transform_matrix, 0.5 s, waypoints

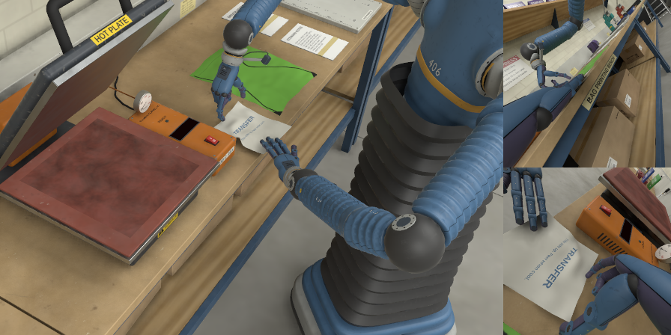R 540 -315 890, -27 -12 -95, 75 60 -29, 62, tips 15 -13 141, 15 94 142, 7 34 80, -9 32 70. L 458 -47 812, 0 -40 -92, -2 92 -40, 31, tips 62 -120 84, 27 -162 110, 4 -172 118, -18 -163 113. Camera 1073 1242 2157, -27 -68 -68, -95 28 11
right matrix: -0.609 0.745 -0.270 0.540 0.790 0.601 -0.125 -0.315 0.069 -0.290 -0.955 0.890; gripper: 0.062; thumb: 0.015 -0.013 0.141; index: 0.015 0.094 0.142; middle: 0.007 0.034 0.080; ring: -0.009 0.032 0.070
left matrix: -1.000 -0.022 0.003 0.458 -0.021 0.917 -0.398 -0.047 0.006 -0.398 -0.918 0.812; gripper: 0.031; thumb: 0.062 -0.120 0.084; index: 0.027 -0.162 0.110; middle: 0.004 -0.172 0.118; ring: -0.018 -0.163 0.113

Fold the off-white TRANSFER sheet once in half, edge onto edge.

right matrix: -0.606 0.743 -0.283 0.539 0.792 0.595 -0.136 -0.317 0.067 -0.306 -0.950 0.886; gripper: 0.063; index: 0.014 0.096 0.142
left matrix: -1.000 -0.022 0.002 0.455 -0.021 0.917 -0.398 -0.044 0.007 -0.397 -0.918 0.823; index: 0.027 -0.161 0.111; ring: -0.018 -0.162 0.113
